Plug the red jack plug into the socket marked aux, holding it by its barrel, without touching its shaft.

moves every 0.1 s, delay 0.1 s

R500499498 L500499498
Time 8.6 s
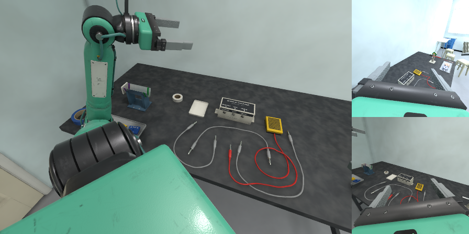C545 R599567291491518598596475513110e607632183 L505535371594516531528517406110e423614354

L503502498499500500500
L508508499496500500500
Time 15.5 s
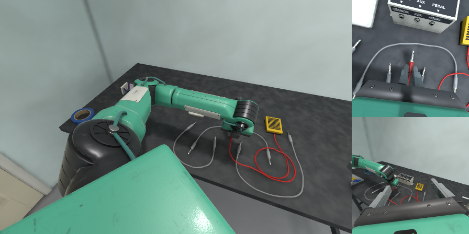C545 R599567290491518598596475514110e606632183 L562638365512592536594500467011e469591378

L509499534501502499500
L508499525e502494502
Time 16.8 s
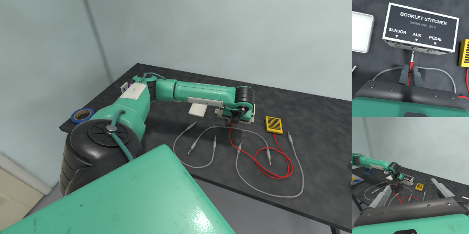C545 R599567290491518598596475514110e606632183 L567639383513592536594500466011e468588379

L503498508
L504499510
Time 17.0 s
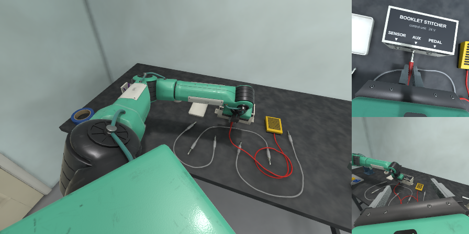C545 R599567290491518598596475514110e607632183 L568639385513592536594500465011e468587379

L504499511
L504499511
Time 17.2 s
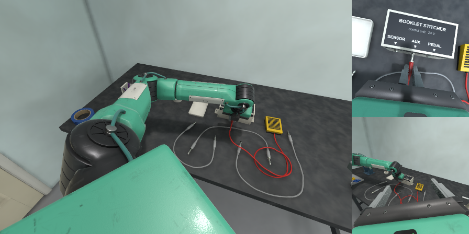C545 R599567290491518598596475514110e607632183 L569638387513593535594500466011e469587379

L504499512
L504499513
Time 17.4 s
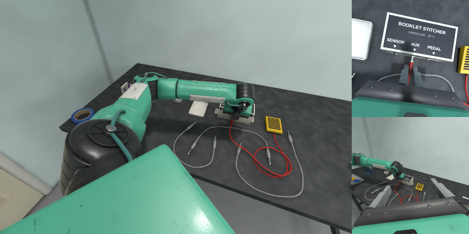C545 R599567290491518598596475513110e607632183 L569638389513593535594500466011e470587380

L505500514
L503500510
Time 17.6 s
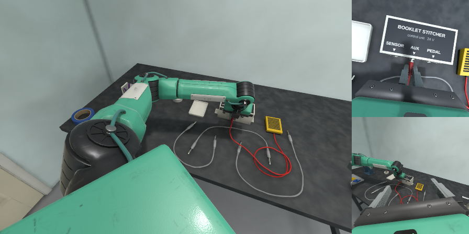C544 R599567291491518598596475513110e607632184 L570638391513593535594500465011e470587380

hold
L501499504
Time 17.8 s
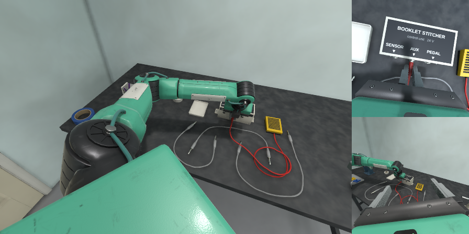C544 R599566291491518598596475513110e607632184 L571639391513593534594500465011e471587380

L500499501
L499499499
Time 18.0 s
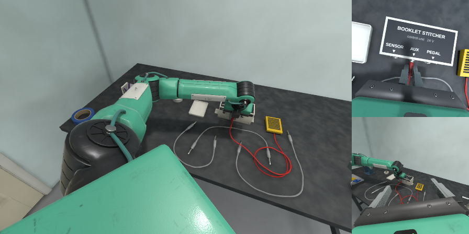C545 R599567291491518598596475514110e607632183 L570638391513593535594500466011e470587379

L499499498
L499499497
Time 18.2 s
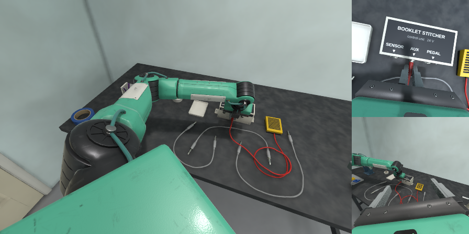C545 R599567290491518598596475514110e607632183 L570639391513593535594500466011e470587379

R499499498
hold
hold
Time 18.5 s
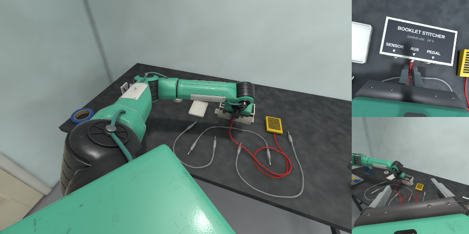C545 R599567290491518598596475514110e606632183 L570639390513593535594500466011e470587379

L499499498501500500529
hold
hold
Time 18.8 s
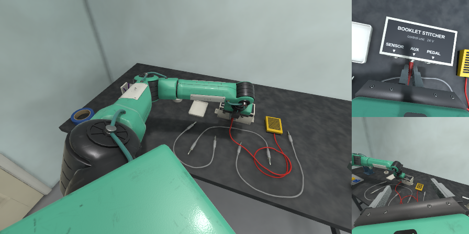C545 R599567290491518598596475514110e606632183 L570639390513592536594500466019e470587379

hold
L499497498
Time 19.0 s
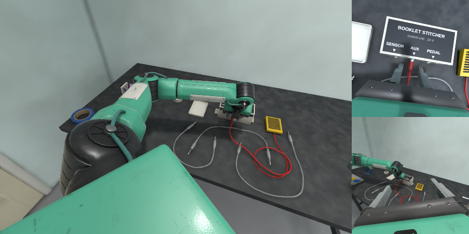C545 R599567290491518598596475514110e607632183 L570638390513592536594500466040e470587379

L498492496
L497483493
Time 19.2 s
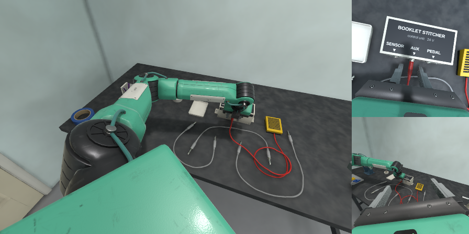C545 R599567290491518598596475514110e606632183 L570638390513592536594500466040e470587379

L496472488
L495466486
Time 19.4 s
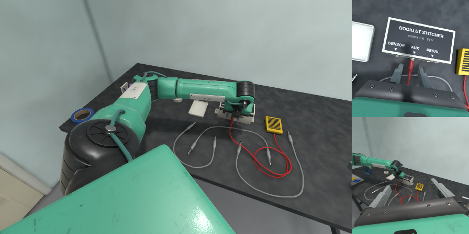C545 R599567290491518598596475514110e606632183 L569635389513592536594500466040e469586379

L495464485
L495470488
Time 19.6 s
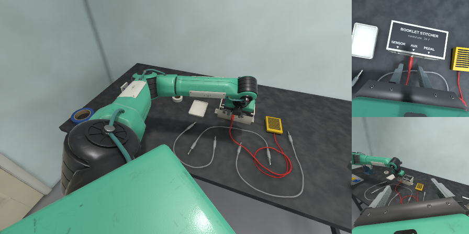C545 R599567290491518598596475514110e607632183 L568627385514592536594500466040e469583380

L497478491
L498488495
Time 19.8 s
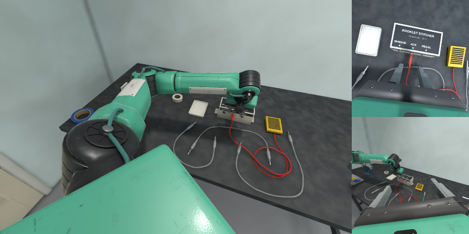C545 R599567290491518598596475514110e607632183 L567621383514592536594500466040e469582381

hold
hold
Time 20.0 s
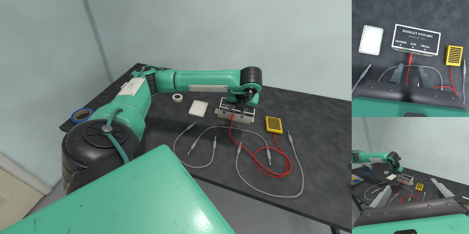C545 R599567290491518598596475514110e606632183 L567619383513592536594500466040e469581381

hold
hold
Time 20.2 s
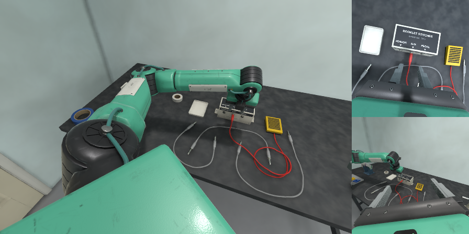C545 R599567290491518598596475514110e606632183 L567619383513592536594500466040e469581381

hold
hold
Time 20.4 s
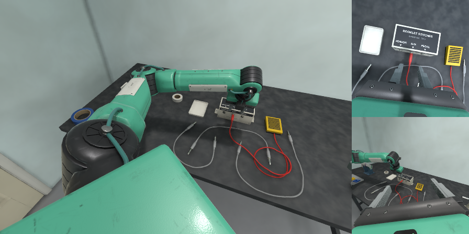C545 R599567290491518598596475514110e606632183 L567619383513592536594500466040e469581381

hold
hold
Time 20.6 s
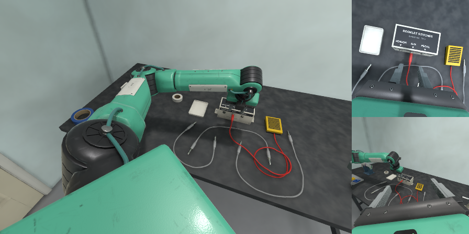C545 R599567290491518598596475514110e606632183 L567619383513592536594500466040e469581381

hold
hold
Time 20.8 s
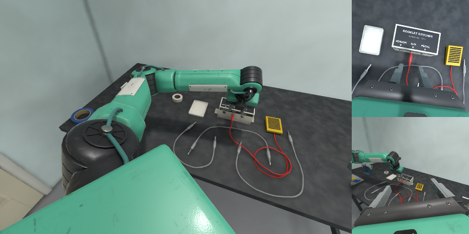C545 R599567290491518598596475514110e607632183 L567619383513592536594500466040e469581381

done
